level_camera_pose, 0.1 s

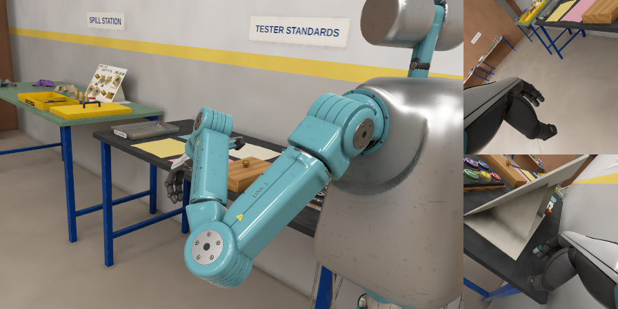R 772 449 1406, -2 100 1, -70 -2 72, 42, tips 15 18 125, 21 75 125, 4 75 126. L -80 382 818, 7 99 -9, 73 -11 -67, 54, tips 15 -12 124, 21 -81 125, 4 -81 126. Base. Camera 548, 2 30 95, 100 -8 0
R693612602498600501430498572042t500500500i500500500m500500500 L480596455507599491573489433054t500500500i500500500m500500500 B500500500

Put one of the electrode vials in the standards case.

R687615611497600502432496573042 L480596454507599492573489433054
